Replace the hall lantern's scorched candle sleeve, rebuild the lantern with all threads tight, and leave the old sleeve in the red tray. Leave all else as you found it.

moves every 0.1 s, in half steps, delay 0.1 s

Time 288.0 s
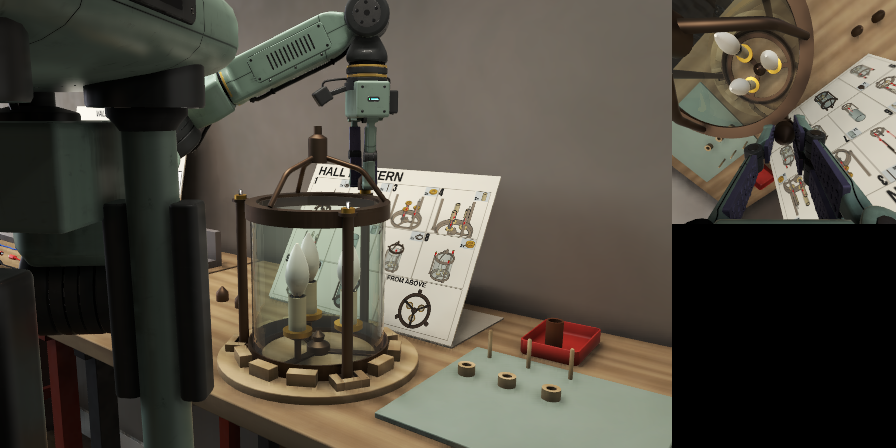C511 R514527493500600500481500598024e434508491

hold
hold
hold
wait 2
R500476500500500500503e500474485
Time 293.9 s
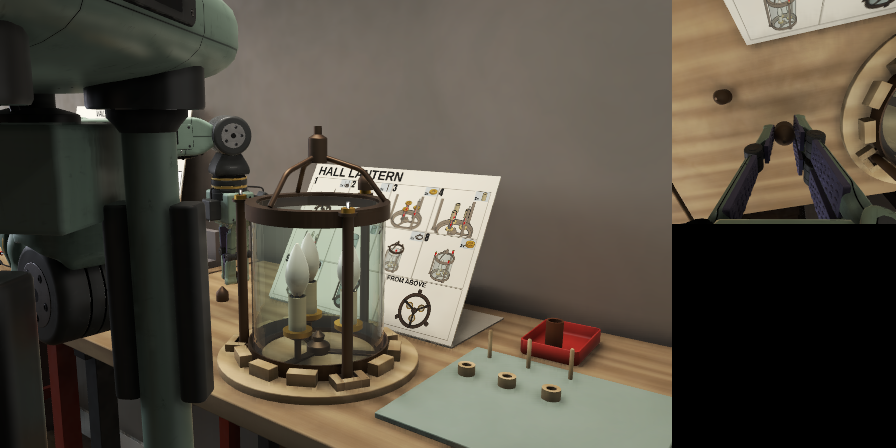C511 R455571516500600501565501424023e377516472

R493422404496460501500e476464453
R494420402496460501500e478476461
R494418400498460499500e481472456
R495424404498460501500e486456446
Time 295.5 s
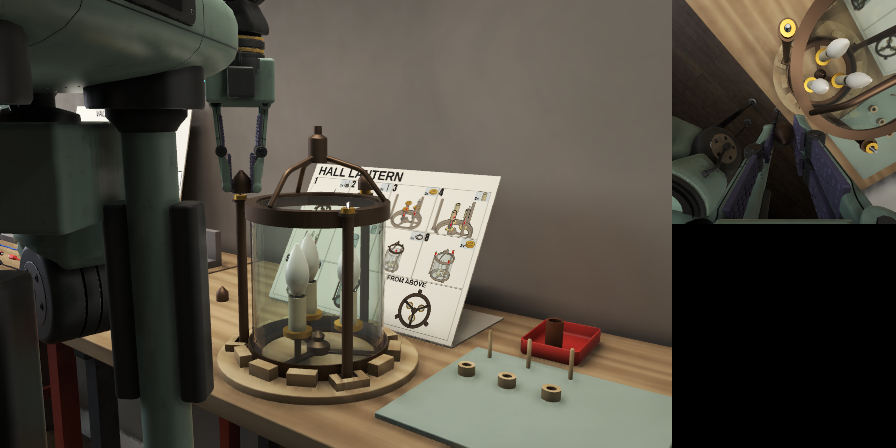C511 R475523445499600500597501523023e389492464

R622482491499462498500e662508576
R622484496499462498500e653508551
R599488498501468498500e619508530
R572494498501478498500e581506514
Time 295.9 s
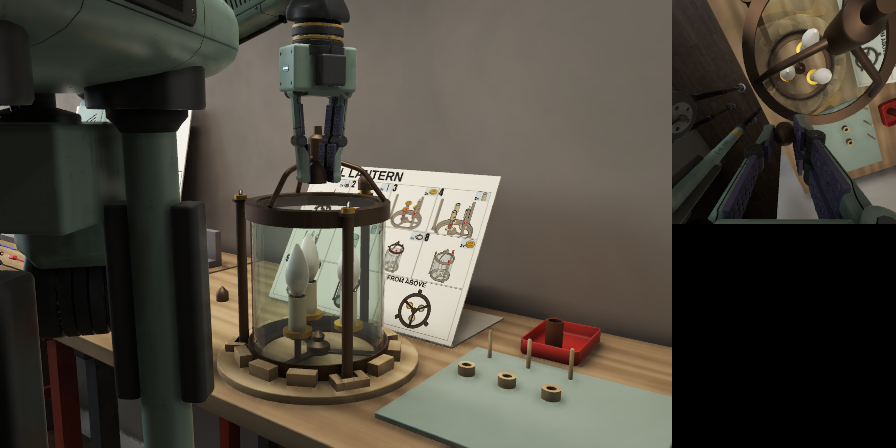C511 R499519443499600500588501548023e422493480

R539498499501488498500e542504507
R517498501499494498500
hold
hold
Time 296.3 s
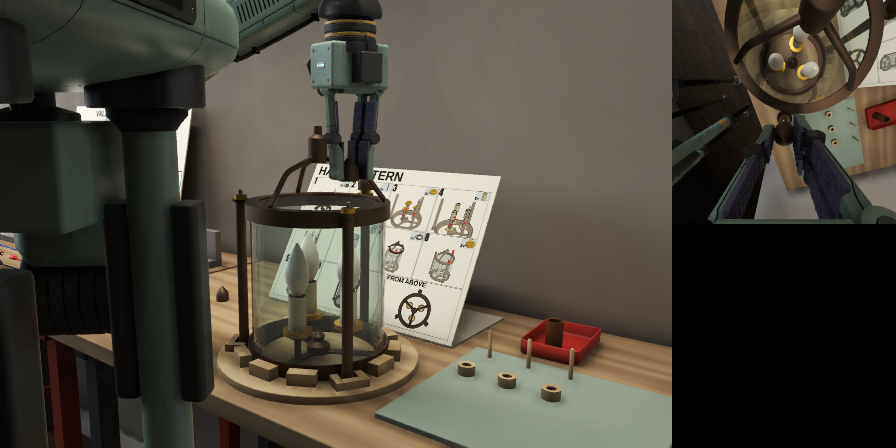C511 R506519443500600500584500555023e434493482

R500502500
R499514502
R497526505
R497532505
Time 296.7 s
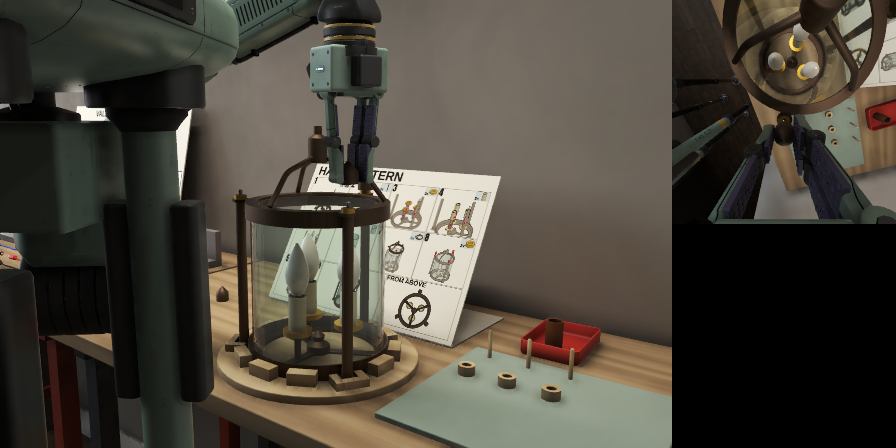C511 R506520443500600500584500555023e433494483

R499530502
R500524500
R500514500
hold
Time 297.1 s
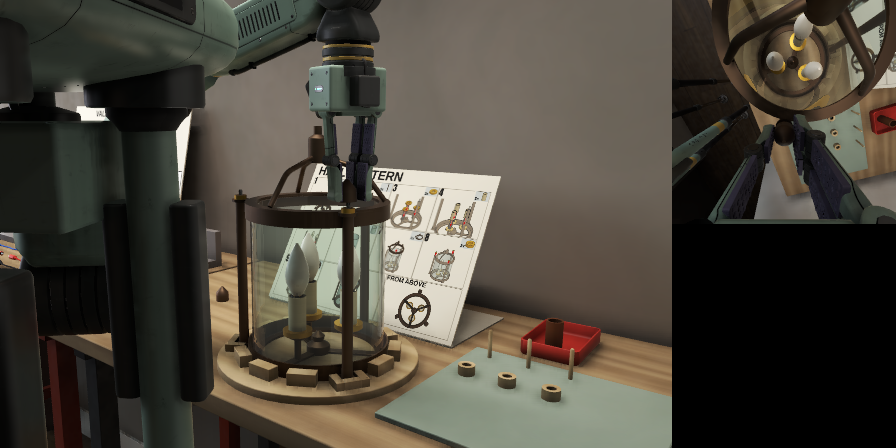C511 R506525443500600500584500555023e432496484

hold
hold
R500502500
R502496499
R502490499
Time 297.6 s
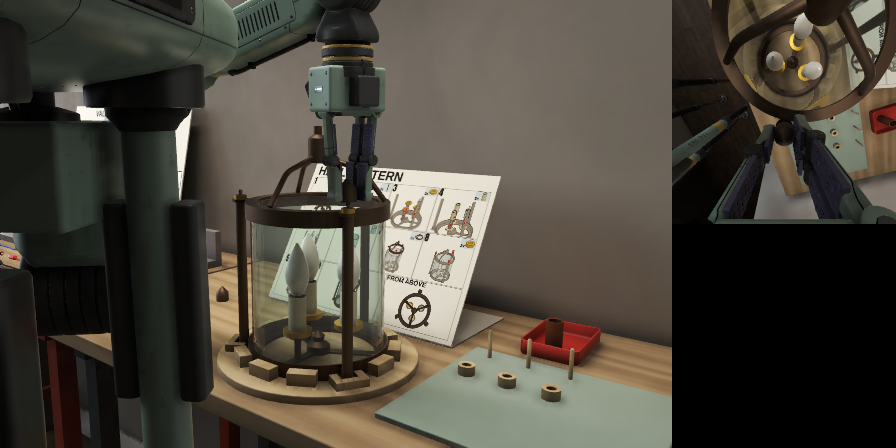C511 R506525443500600500584500555023e431496484

R499484498e506498498
R500484500
R500484500
R500484500
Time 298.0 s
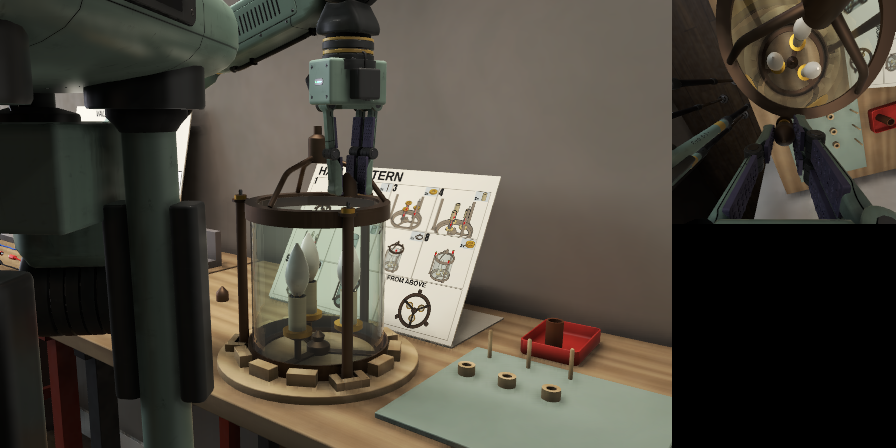C511 R506523443500600500584500555023e432496484

R500484500
R500484500
R500486500
R500490500
